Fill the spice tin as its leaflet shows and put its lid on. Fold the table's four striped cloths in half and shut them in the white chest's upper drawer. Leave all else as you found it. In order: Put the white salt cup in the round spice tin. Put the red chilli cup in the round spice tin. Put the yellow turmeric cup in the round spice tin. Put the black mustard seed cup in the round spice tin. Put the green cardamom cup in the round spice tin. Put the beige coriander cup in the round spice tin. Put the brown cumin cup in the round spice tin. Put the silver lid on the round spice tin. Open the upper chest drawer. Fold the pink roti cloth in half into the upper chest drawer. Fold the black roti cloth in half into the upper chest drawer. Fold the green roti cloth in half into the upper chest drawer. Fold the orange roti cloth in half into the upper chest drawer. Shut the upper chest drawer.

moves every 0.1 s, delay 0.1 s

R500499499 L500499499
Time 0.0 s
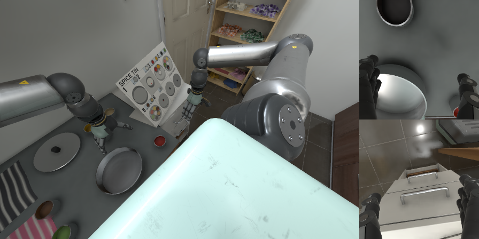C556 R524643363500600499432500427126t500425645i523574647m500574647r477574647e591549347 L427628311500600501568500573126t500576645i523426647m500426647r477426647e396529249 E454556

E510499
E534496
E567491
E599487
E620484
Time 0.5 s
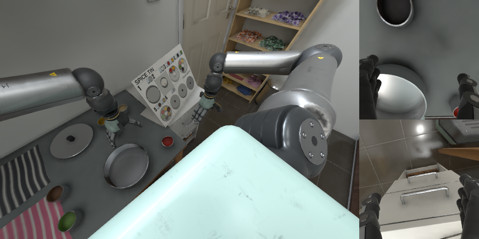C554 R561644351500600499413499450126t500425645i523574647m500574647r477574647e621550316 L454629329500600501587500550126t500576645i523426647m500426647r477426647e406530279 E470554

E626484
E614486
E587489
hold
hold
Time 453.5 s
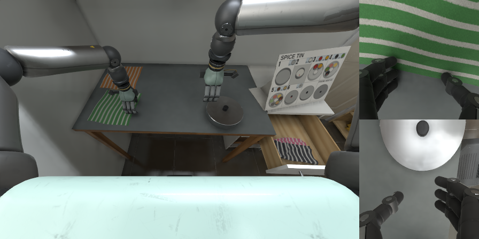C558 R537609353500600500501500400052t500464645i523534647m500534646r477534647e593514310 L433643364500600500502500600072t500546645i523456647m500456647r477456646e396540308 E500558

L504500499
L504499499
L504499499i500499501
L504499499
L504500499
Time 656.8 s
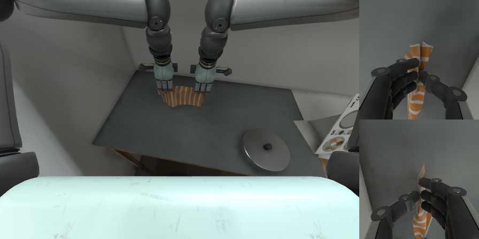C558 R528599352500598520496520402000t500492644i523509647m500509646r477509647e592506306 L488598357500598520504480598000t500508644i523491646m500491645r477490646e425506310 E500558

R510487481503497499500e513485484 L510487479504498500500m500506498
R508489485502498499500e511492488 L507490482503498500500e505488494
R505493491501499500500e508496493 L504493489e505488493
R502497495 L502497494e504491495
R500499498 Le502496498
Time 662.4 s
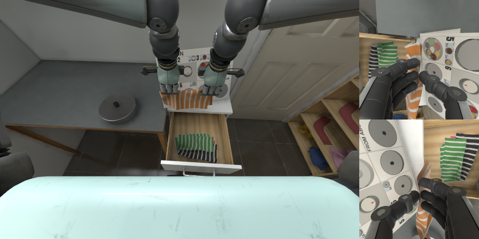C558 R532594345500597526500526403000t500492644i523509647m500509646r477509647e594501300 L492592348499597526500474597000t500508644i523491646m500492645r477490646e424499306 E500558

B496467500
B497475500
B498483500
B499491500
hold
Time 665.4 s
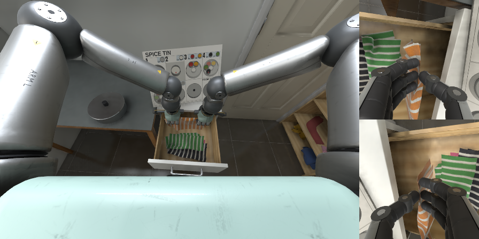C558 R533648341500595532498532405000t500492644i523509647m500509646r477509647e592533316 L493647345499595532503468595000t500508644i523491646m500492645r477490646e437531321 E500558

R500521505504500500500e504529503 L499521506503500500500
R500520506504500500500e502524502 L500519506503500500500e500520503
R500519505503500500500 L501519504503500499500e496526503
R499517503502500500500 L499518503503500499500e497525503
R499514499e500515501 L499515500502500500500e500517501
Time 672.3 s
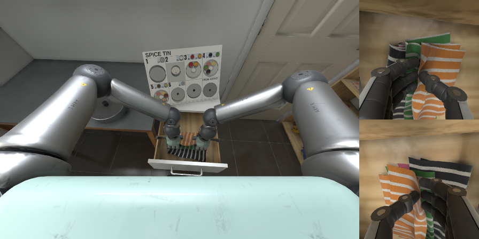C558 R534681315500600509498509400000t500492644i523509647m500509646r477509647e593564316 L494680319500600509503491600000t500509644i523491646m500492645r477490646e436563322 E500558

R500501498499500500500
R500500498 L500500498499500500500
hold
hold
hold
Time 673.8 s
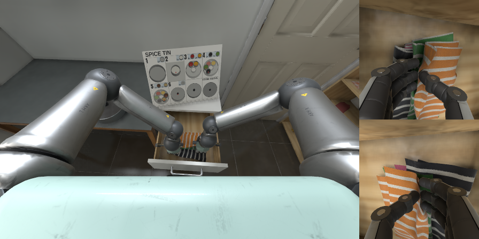C558 R533683313500598521498521402000t500492644i523509647m500509646r477509647e593569315 L494682314500596528503472596000t500509644i523491646m500492645r477490646e442566322 E500558

hold
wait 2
R500499499499500500500t500492501i500504500m500504501r500504500 Lt500507501i500496500m500495501r500497500
R500499498t500487502i500507500m500509501r500507500 L500499499499500500500t500512501i500493500m500490501r500493500
R500499497498500500500t500482501i500510500m500514501r500510500 L500499498497500500500t500517500i500490500m500485501r500490500
R500499496497500500500i500512500m500513500r500511500 L500499497496500500500t500514500i500488500m500487500r500488500
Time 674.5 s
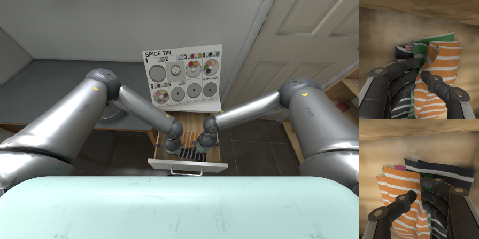C558 R534683312499598518497518402021t500479645i523516647m500519647r477517647e594569315 L494682314500597525503475597021t500520645i523484646m500481646r477483646e442566322 E500558

R499499497497500500500t500489500i500512500m500511500r500512500 L499499497495500500500t500512500i500488500m500489500r500488500
R499499496497500500500t500490500i500512500m500510500r500512500 L499499498495500500500t500510500i500488500m500490500r500488500
R499499496496500500500i500509500m500508500r500509500 L500499497495500500500t500508500i500491500r500491500
R500499496496500500500 L500499497495500500500m500495500
R500499496496500500500 L500499497495500500500
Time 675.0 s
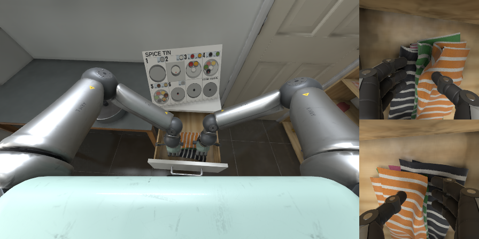C558 R534683311499599512497512401044t500468645i523530647m500530647r477530647e594568315 L494682313499599516503484599044t500532645i523470646m500470646r477470646e439565322 E500558

R500499496497500500500 L500499497495500500500
R500498497497500499500 L500499497495499499500
R499498496496500499500 L500499497495500499500
R499499496497500500500 L499499497495500500500
R500499497497500500500 L499498498495500500500
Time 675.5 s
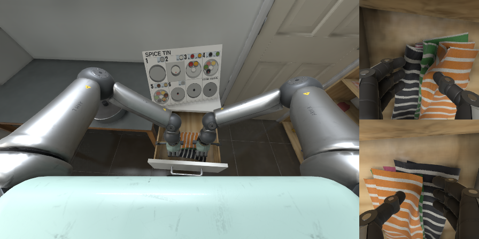C558 R534683309500600505497505400046t500468645i523531647m500531647r477531647e594568315 L494681311500600506503494600047t500533645i523469646m500469646r477469646e437565322 E500558

R500495498497500500500 L499495499496500500500
R500491500498500500500 L500492500
R500488501498500500500 L500489501498500500500
R499487501498500500500 L500488501498500500500
R499487501 L499488503498500500500
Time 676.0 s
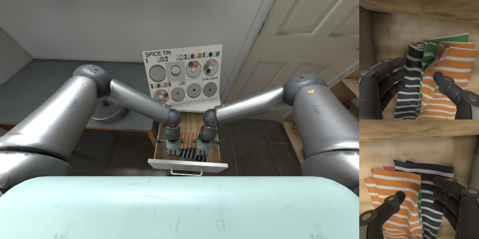C558 R534678309500600502498502400046t500467645i523531647m500531647r477531647e595564315 L494677312500600502503498600047t500533645i523469646m500469646r477469646e435562322 E500558

R500488501499500500500 L499489503
R500491501499500500500 L500492502
R500495500 L500495500
hold
R499498500
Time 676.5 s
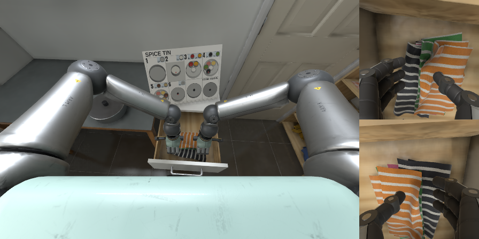C558 R534675310500600500498500400046t500467645i523531647m500531647r477531647e595562315 L494674313500600500503500600047t500533645i523469646m500469646r477469646e434559322 E500558

R499499500
hold
R500499499 Lt500498500i500501500m500501500r500501500
R500497500 L499499501t500495500i500505500m500505500r500505500
R500495501 L498498503t500491500i500508500m500508500r500508500
R500490501 L497498508t500489500i500511500m500511500r500511500
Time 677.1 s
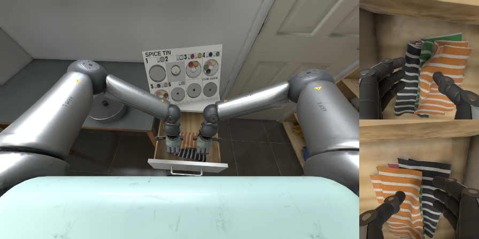C558 R534674310500600500498500400046t500467645i523531647m500531647r477531647e596561316 L493674313500600500503500600042t500531645i523472646m500471646r477471646e434559322 E500558

R500486502 L496498512t500488500i500511500m500512500r500511500
R500484503 L496497513m500508500
R500484503 L495497513t500492497i500504499m500504499r500504499e497494500
R500484503 L495497513t500499500i500501500m500501500r500501500e497495500
R500483503 L495497513t500498500i500503500m500503500r500503500e497496500
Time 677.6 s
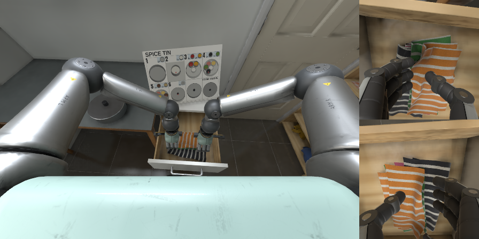C558 R534667312500600500498500400046t500467645i523531647m500531647r477531647e597556315 L491673320500600500503500600016t500517644i523483646m500483646r477483646e432557322 E500558

R501483503 L495499512t500494498i500503499m500503499r500503499e498498500
R501483502 L495501513500500500500t500481492i500510497m500510497r500510497
R501484502 L495503513t500500501i500501501m500501501r500501501
R501483502 L495504513t500497500i500501500m500502500r500502500
R500483502 L495504512t500490496i500507498m500507498r500507498
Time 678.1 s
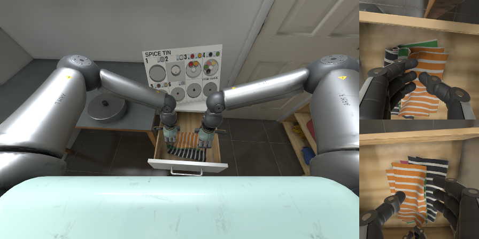C558 R535657314500600500498500400046t500467645i523531647m500531647r477531647e599550315 L488673328500600500503500600005t500510642i523488646m500488646r477488646e430556322 E500558

R500483502 L495504512t500505503i500499501m500499501r500499501
R501483502 L495505511t500507503
R501484502 L496506509
R501485501 L498508503
R501486500 L499510499m500499500
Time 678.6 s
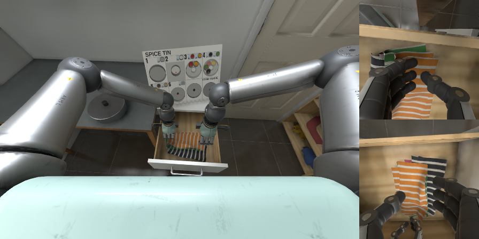C558 R535649315500600500498500400046t500467645i523531647m500531647r477531647e601544314 L487676333500600500503500600008t500513644i523488647m500488647r477488647e430558322 E500558

R500487499 L499513497
R500487500 L499512497
R500489499 L499508494
R499494498 L498504492
R499497499 L499502490
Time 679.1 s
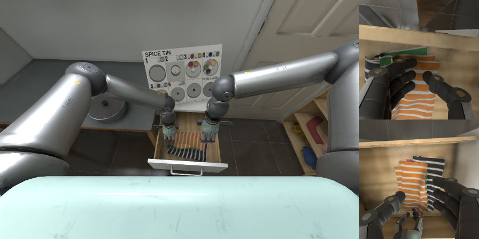C558 R535643315500600500498500400046t500467645i523531647m500531647r477531647e602541313 L486681331499600500503500600010t500515645i523487647m500487647r477487647e432561322 E500558

L499501488
L499500488
L499500489
L499500488
L499499489
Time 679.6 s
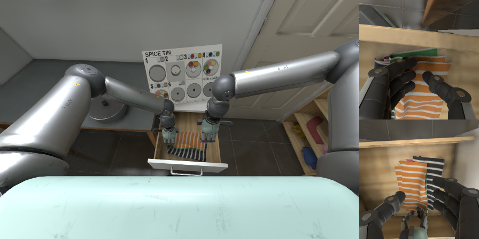C558 R535642315500600500498500400046t500467645i523531647m500531647r477531647e602541313 L486682326499600500503500600010t500515645i523487647m500487647r477487647e430562321 E500558

L500499489
L500499490
L500499490e501500500
L500500489e501500500
L501499489e501500500
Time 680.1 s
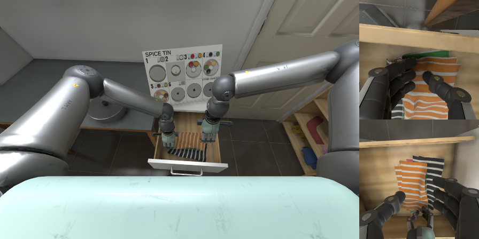C558 R536643315500600500498500400046t500467645i523531647m500531647r477531647e602541313 L486682321500600500503500600010t500515645i523487647m500487647r477487647e430563321 E500558

L500499489
L500496492
L499492493
L500488496
L500485498
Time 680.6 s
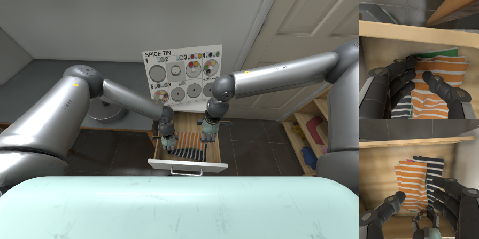C558 R536643315500600500498500400046t500467645i523531647m500531647r477531647e602541313 L487680316500600500503500600010t500515645i523487647m500487647r477487647e429562321 E500558

L500483499
L499484499
L499489499
L500493499
hold
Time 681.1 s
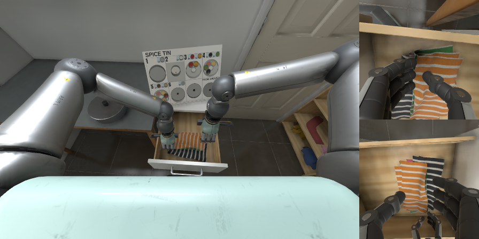C558 R536643315500600500498500400046t500467645i523531647m500531647r477531647e602541313 L487673316500600500503500600010t500515645i523487647m500487647r477487647e427557322 E500558

hold
hold
R500498499 L500498499
R500494499e499493500 L500494499e501494500
R499489499e499488500 L500489499e501489500
R499484499e499484500 L500485499e501485500
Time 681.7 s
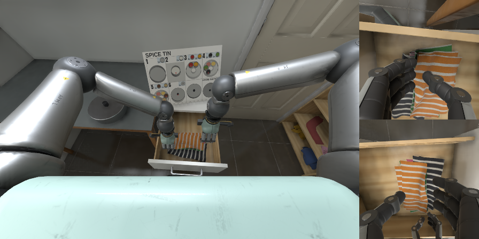C558 R535642315500600500498500400046t500467645i523531647m500531647r477531647e602540313 L487672316500600500503500600010t500515645i523487647m500487647r477487647e428556322 E500558

R500481499e500482500 L499481499e500482500
R500475499e501478500 L499475499e499477500
R500474499e500477500 L500474499e499477500
R499475499e500477500 L500475499e500477500
R499479499e500480500 L499479499e500480500
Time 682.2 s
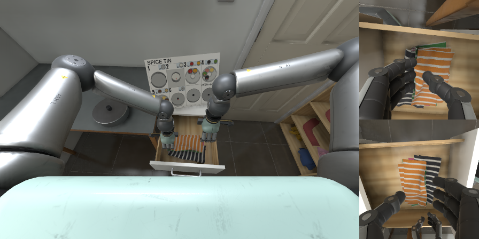C558 R536641315500600500498500400046t500467645i523531647m500531647r477531647e602539313 L487671316500600500503500600010t500515645i523487647m500487647r477487647e427555322 E500558

R500481499e500483500 L500482499e500483500
R500481499e500482500 L500481499e500482500
R499482499e500483500 L500482499e500482500
R499484499e500485500 L499484499e500484499
R500483499e500484500 L499483499e500484499
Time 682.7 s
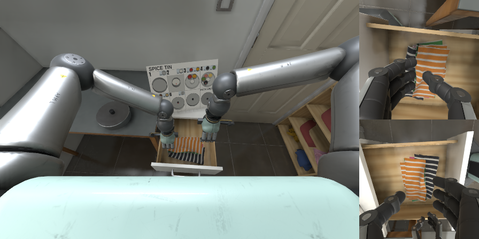C558 R535640315500600500498500400046t500467645i523531647m500531647r477531647e602540313 L487670316500600500503500600010t500515645i523487647m500487647r477487647e427556322 E500558

R500480499e500481500 L500480500e500481500
R500482499e500483500 L500482499e501483500
R499482499e500484500 L500482499e501483499
R499482499e500483501 L500482499e500483500
R500480499e500480500 L500480499e500481500
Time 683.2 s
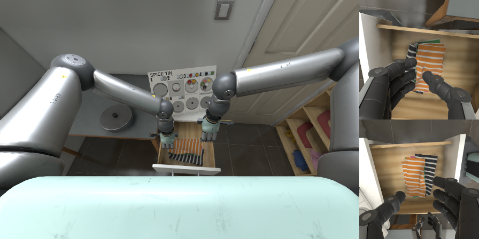C558 R535641315500600500498500400046t500467645i523531647m500531647r477531647e602540313 L487671316500600500503500600010t500515645i523487647m500487647r477487647e427556322 E500558

R500481499e500481500 L499481499e500482500
R499482499e500484500 L499482499e499483499
R499480499e500482500 L499480499e499481499
R500480499e500481500 L500480499e501481500
R500481498e500482500 L500481499e501482500
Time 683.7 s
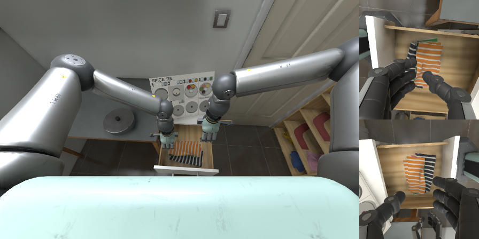C558 R536641315500600500498500400046t500467645i523531647m500531647r477531647e602540313 L487670316500600500503500600010t500515645i523487647m500487647r477487647e427556322 E500558

R500481499e500482500 L500481499e500483500
R499481499e500482500 L500481499e499483499
R499482499e499483501 L499483499e501483500
R499486499e499485501 L499486499e502484500
R500490499e499489501 L500490499e502489500
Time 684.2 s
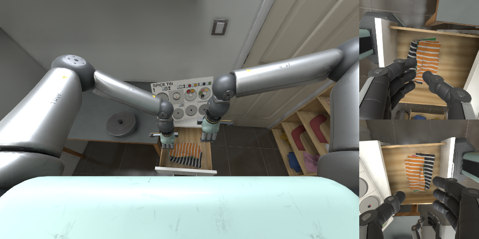C558 R535641315500600500498500400046t500467645i523531647m500531647r477531647e602539313 L487671316500600500503500600010t500515645i523487647m500487647r477487647e428556322 E500558

L500495499
hold
hold
hold
hold
R500500497t500502500i500498500m500499500r500499500 L499499498t500501500i500498500m500499500r500498500
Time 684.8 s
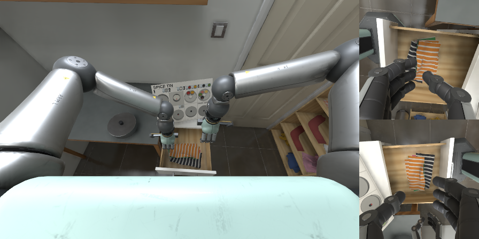C558 R536643315500600500498500400046t500467645i523531647m500531647r477531647e602540313 L487672316500600500503500600010t500515645i523487647m500487647r477487647e428556321 E500558

R500502495501499500500t500505500i500495500m500495500r500495500 L498499498t500505500i500495500m500495500r500495500
R502509490504497501500i500495500 L496498498501500500500t500508500i500492500m500492500r500492500
R504516484507495502500t500506500i500495500m500495500r500495500 L494497497502500500500t500511500i500489500m500489500r500489500
R506523477509494502500t500506500i500495500m500495500r500495500 L492496496503500500500t500512500i500488500m500488500r500488500
R506528473511492502500t500506500i500495500m500495500r500495500 L490495496503500500500t500513500i500488500m500488500r500488500
